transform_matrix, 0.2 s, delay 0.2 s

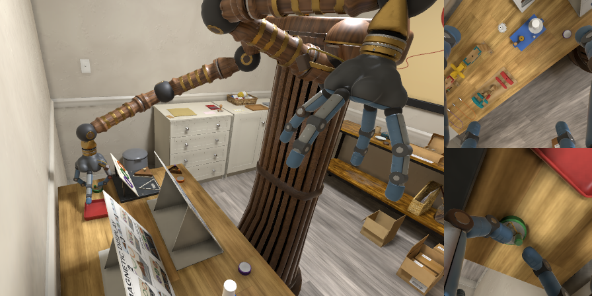R 789 -429 31, 0 0 -100, 95 -31 0, 26, tips 0 -23 163, 146 0 158, 0 22 163, -145 0 158. L 490 505 582, 21 -1 -98, 0 -100 1, 195, tips 0 110 179, 110 0 179, 0 -110 179, -110 0 179. Base. Camera 898 710 772, -54 -72 -43, -82 56 10
right matrix: 0.312 0.950 -0.002 0.789 0.950 -0.312 0.002 -0.429 0.001 -0.003 -1.000 0.031; gripper: 0.026; thumb: 0.000 -0.023 0.163; index: 0.146 0.000 0.158; middle: 0.000 0.022 0.163; ring: -0.145 0.000 0.158
left matrix: 0.977 -0.005 0.212 0.490 -0.003 -1.000 -0.009 0.505 0.212 0.009 -0.977 0.582; gripper: 0.195; thumb: 0.000 0.110 0.179; index: 0.110 0.000 0.179; middle: 0.000 -0.110 0.179; ring: -0.110 0.000 0.179
base: 0.000 0.000 0.000

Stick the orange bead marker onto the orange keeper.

right matrix: 0.321 0.947 -0.011 0.785 0.947 -0.321 0.002 -0.430 -0.001 -0.011 -1.000 0.086; index: 0.146 0.000 0.157; middle: 0.000 0.023 0.163
left matrix: 0.977 -0.005 0.212 0.490 -0.002 -1.000 -0.011 0.505 0.212 0.010 -0.977 0.582
